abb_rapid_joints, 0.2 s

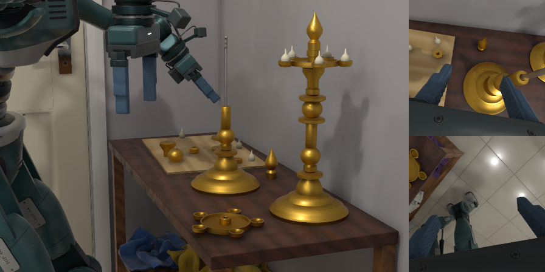R joints 93 95 -87 129 -86 95 -127, 301 -389 1020, 1 0 -100, -33 -94 -1, 110. L joints 57 48 -76 127 26 -87 82, 464 170 936, 64 6 -77, 11 -99 2, 70. Torso joints 424. Base. Camera 341 -1462 1199, 6 97 -22, 100 -7 0
T_ROB_R: MoveAbsJ [93.0,95.4,-86.6,129.1,-86.2,94.7,-126.9], vmax, fine, tool0;
T_ROB_R: g_MoveTo 110.0;
T_ROB_L: MoveAbsJ [57.1,47.6,-76.1,127.2,26.5,-87.5,81.9], vmax, fine, tool0;
T_ROB_L: g_MoveTo 70.0;
Set_torso [424.4];
Set_base [0.0,0.0,0.0];

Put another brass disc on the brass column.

T_ROB_L: MoveAbsJ [55.0,49.2,-74.9,124.5,25.4,-89.6,86.9], vmax, fine, tool0;
Set_base [-0.1,0.1,0.0];
